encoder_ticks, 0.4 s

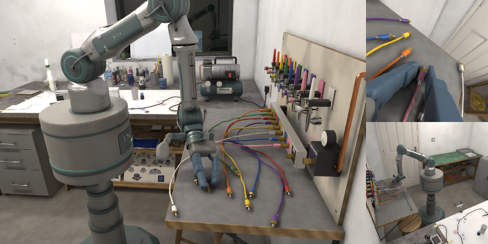R joints 11 56 121 62 -54 168, 503 -278 869, 25 -78 -57, -91 -39 14, 21. Torso joints 266. Base. Camera 545 -967 1363, -14 91 -38, 99 13 -4
2179,2687,3426,2756,1432,3955,21,266,0,0,2048

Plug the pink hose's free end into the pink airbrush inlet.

2168,2702,3401,2807,1430,3883,9,265,0,0,2048
